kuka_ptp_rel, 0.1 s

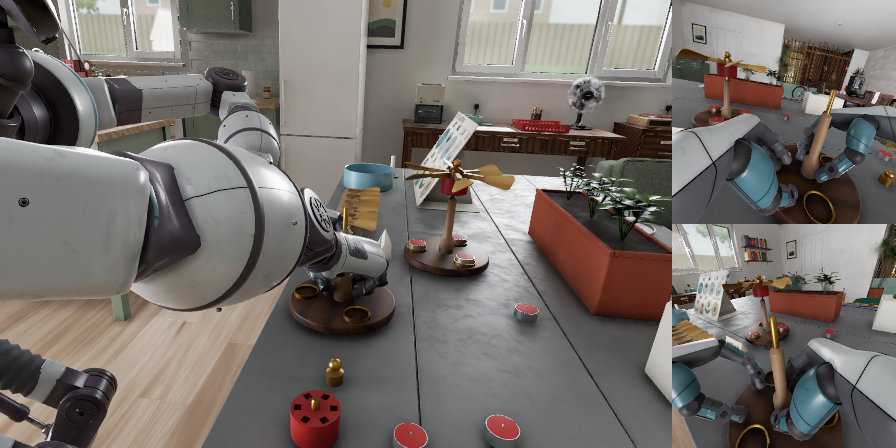R joints 142 56 -121 122 55 -26 91, 696 -78 46, -7 57 -82, 99 14 1, 28, tips 21 31 153, 34 78 155, 9 80 155. L joints -46 130 61 128 9 -38 139, 678 -9 43, 12 -69 -71, -99 -1 -16, 33, tips 23 -32 153, 34 -85 155, 9 -85 155. Torso joints 277. Base. Camera 587 -752 406, 13 93 -34, 99 -12 3

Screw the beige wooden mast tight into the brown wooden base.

R: PTP_REL {A1 -0.08, A2 -0.03, A3 0.07, A4 0.05, A5 -0.17, A6 -0.07, A7 0.17}
R: GRIP(9.2)
R: SET_thumb({thumb_x 1.0, thumb_y 11.8, thumb_z -4.0})
R: SET_index({index_x -0.1, index_y -6.3, index_z -0.9})
R: SET_middle({middle_x 0.3, middle_y -5.5, middle_z -2.0})
L: GRIP(41.8)
